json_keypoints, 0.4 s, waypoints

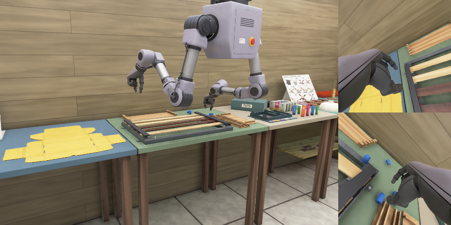R 389 -322 76, 11 -11 -99, 97 -21 13, 22, tips 15 20 124, 23 71 125, 5 43 73, -11 40 65, -27 37 58. L 429 299 259, 0 0 -100, -100 -1 0, 26, tips 15 -18 124, 23 -75 125, 5 -43 74, -11 -40 66, -27 -38 59. Base. Camera -791 1159 462, 72 -66 -22, -67 -74 0
{"right": {"points": [375.9, -308.9, 194.2, 368.8, -317.4, 72.9, 409.3, -326.4, 78.4], "thumb": [15.3, 20.1, 124.1], "index": [22.6, 70.5, 124.8], "middle": [5.0, 43.5, 73.1], "ring": [-11.3, 40.2, 65.0], "little": [-27.0, 37.4, 58.5]}, "left": {"points": [428.3, 299.1, 378.8, 405.8, 298.7, 258.8, 451.7, 299.0, 258.9], "thumb": [14.7, -18.3, 124.1], "index": [23.0, -75.1, 125.2], "middle": [5.0, -43.5, 73.8], "ring": [-11.3, -40.4, 65.7], "little": [-27.0, -37.6, 59.2]}, "base": [0.0, 0.0, 0.000]}

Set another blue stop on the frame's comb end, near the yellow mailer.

{"right": {"points": [376.4, -321.2, 176.8, 357.1, -310.0, 56.2, 401.7, -333.8, 57.4], "thumb": [14.4, 14.7, 124.4], "index": [23.1, 77.0, 125.5], "middle": [5.0, 43.4, 74.9], "ring": [-11.3, 40.2, 66.7], "little": [-27.3, 37.3, 59.3]}, "left": {"points": [428.4, 299.0, 378.9, 405.8, 298.5, 258.8, 451.9, 298.8, 259.0], "thumb": [14.5, -18.6, 124.1], "index": [22.5, -75.0, 125.2], "middle": [5.0, -43.5, 73.9], "ring": [-11.4, -40.4, 65.8], "little": [-27.2, -37.9, 58.7]}, "base": [0.1, 0.0, 0.000]}
